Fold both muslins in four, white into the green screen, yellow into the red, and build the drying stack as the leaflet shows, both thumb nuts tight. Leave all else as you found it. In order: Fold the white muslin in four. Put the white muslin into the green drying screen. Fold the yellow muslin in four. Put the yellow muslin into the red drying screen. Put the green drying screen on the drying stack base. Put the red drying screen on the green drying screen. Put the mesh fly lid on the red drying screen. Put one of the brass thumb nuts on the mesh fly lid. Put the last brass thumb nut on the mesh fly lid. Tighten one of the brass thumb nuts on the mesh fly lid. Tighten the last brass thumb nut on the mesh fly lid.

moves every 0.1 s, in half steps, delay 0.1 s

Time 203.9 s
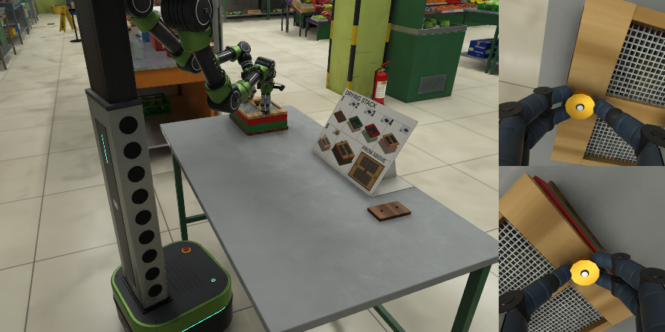C527 R518655695500600500479500402020t500482644i512519646m488519646e473610602 L497655749500600500550499413020t500519644i512481646m488483646e430597700

R497498497t500504498i500496499m500497499 L501498497t500495499i500505499m500504499
R494498496500492500500t500499500i500501500m500501500 L501500497500490500500t500501500i500499500m500499500
R494498496500456500500t500498500i500502500m500502500 L501500497501456502500t500502500i500498500m500498500
R494498496500414500500t500498500i500503500m500503500 L501500497501416502500t500502500i500498500m500498500
R497498497500382500500m500502500 L502500499500384500500
R497498499500368500500 L500500500500366500500
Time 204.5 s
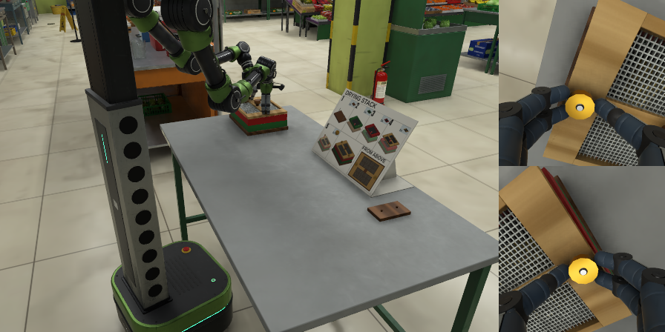C527 R517655695500600500497500400025t500479645i512522646m488521646e474610603 L497655749499600500564500423024t500521644i512479646m488480646e428599698

R497498499503362501500i500499500 L500500500501360497500
R499498498503360501500i500499500 L501500497501358497500
R499498498503358501500t500499500 L500500500501358497500t500501500
R497498499501366502500t500501501i500499500m500497501 L500500500501364497500t500503501i500503501m500502501
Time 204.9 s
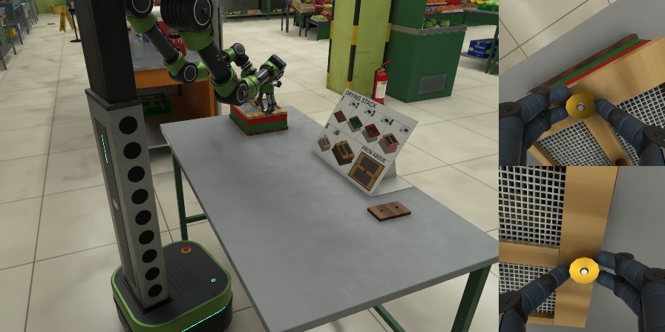C527 R517655694501600499564499423026t500479644i512524647m488522646e481604608 L497655749499600499599501485025t500521644i512479646m488480646e422607689

R496498502502402504500t500502500i500494498m500499500 L501500502503402497500t500499500i500501500m500501500
R496498506502452504500t500507498i500485496m500495498 L501500502504452498500t500492498i500505498m500506498
R498498510503518501500t500512496i500477495m500491497 L503500501502520499500t500486496i500509497m500509497
R499498512502574499500t500512495i500476494 L501500502502576499500t500487496i500510497m500509497
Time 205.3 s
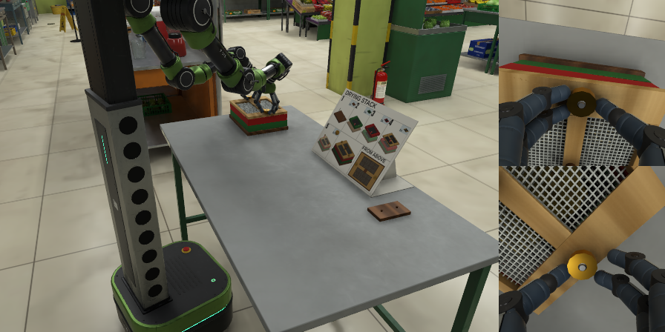C527 R517655693500600499595500469029t500481644i512535648m488518645e486596615 L498655749500600499591500541021t500520644i512480646m488483645e420611683

R499498512502610499500t500511496 L498500501500612500500i500512497m500507498
R500496509502610499500i500479495 L498500501501612497500t500489496i500513496m500507498
R501496506503578501500t500511496i500485496m500495498 L499500503501578497500
Rt500511496i500488497m500493497
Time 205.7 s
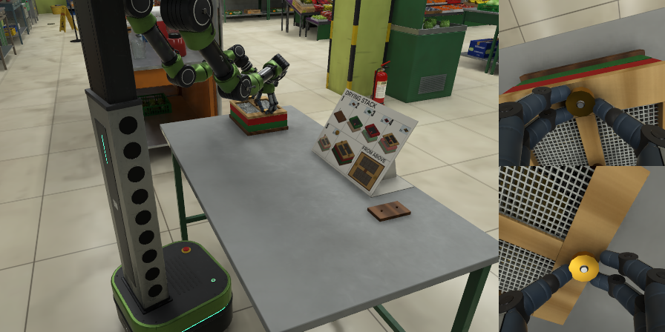C527 R516655694500600499568499427020t500483643i512525647m488515645e481603609 L497655749499600500600501491018t500518644i512480646m488485645e421608688

Rt500511496i500490498m500492497
hold
hold
hold
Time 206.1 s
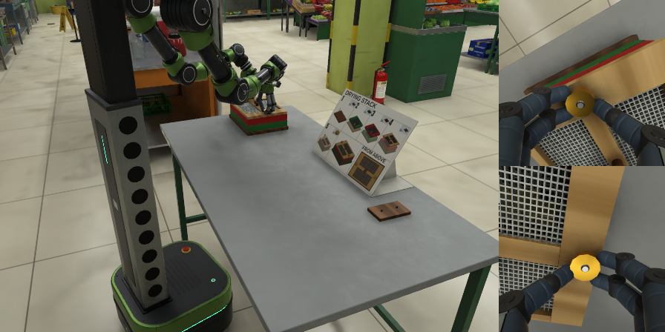C527 R516655694499600499560500420018t500484643i512524647m488515644e480604608 L497655749500600500598500480018t500518644i512480646m488485645e422607689

R500500500500500500500 L500500500500500500500
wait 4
L499498498
hold
Rm500491497
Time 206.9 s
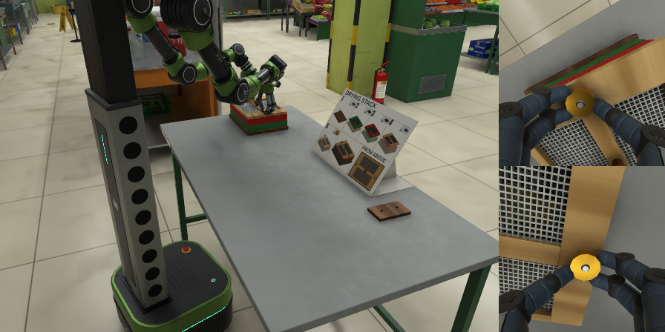C527 R516655694499600499560500420018t500485643i512524647m488515644e480604608 L497655748499600500598501479018t500518644i512480646m488485645e422607689

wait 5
Rt500509497i500492499m500493498 Lt500491497i500511497m500506498
Rt500504499i500497499m500497499 Lt500496499i500505499m500503499
Rt500499500i500501500m500501500 Lt500501500i500499500m500499500
Rt500498500i500502500m500502500 Lt500502500i500498500m500498500
Rt500497500i500503500m500503500 Lt500503500i500497500m500497500
Rt500496500i500504500m500504500 Lt500504500i500496500m500496500
Rt500490501i500508500m500512501 Lt500508500i500491500m500488500
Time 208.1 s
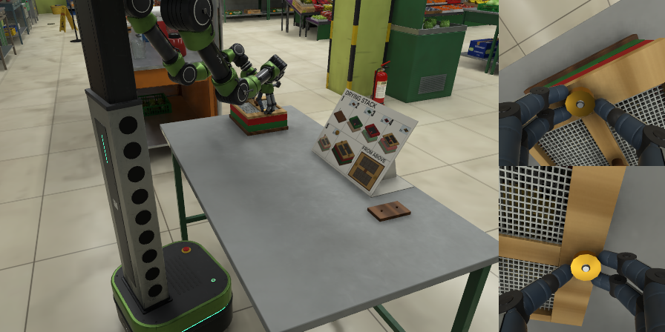C527 R516655695499600499560500420024t500481644i512527647m488518645e480604608 L497655749500600500598500480025t500522644i512477646m488482645e422607689

R501498497t500487501i500505499m500514501 Lt500508501i500490501m500488501
Rt500486502i500501500 Li500490501m500491501
Rt500489502i500499500m500505501 Lt500504501i500492501
Rt500492501m500501501 Li500496500
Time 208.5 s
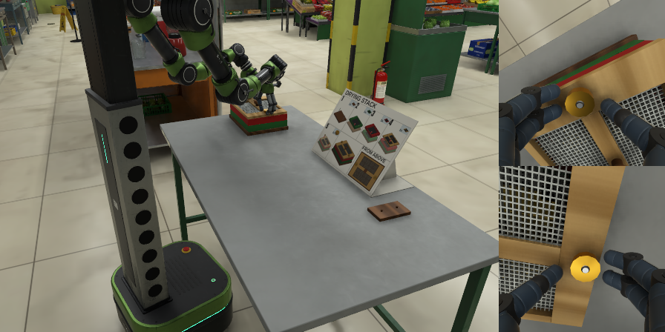C527 R516655695499600499560500420045t500468645i512531647m488530646e480604608 L497655749500600500598500480043t500529645i512467647m488471646e422607689

Rt500494501 Lt500503501i500502500
Li500505500
Rt500498501
Rt500499500 Lt500503500
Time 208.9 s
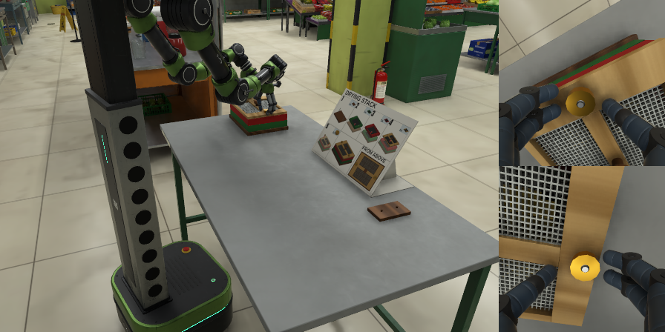C527 R516655695499600500560500420049t500465646i512530647m488530647e480604608 L497655749500600500598500480043t500530646i512468647m488471646e422607689

Rt500501500
hold
Rt500502500
R502500499t500503500 L500500500
R506500499499500498500 L502502504
Rt500504500
L502502504
